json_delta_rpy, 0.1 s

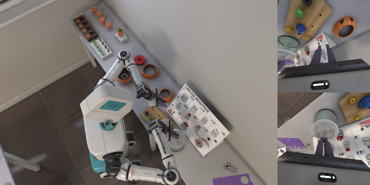R 457 -105 972, 52 -16 -84, 30 96 1, 7. L 450 147 952, 56 -13 -82, 23 97 0, 22. Base. Camera 227 -503 2479, 4 46 -89, 97 -24 -8

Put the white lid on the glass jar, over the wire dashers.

{"right": {"grip": 0.20}}
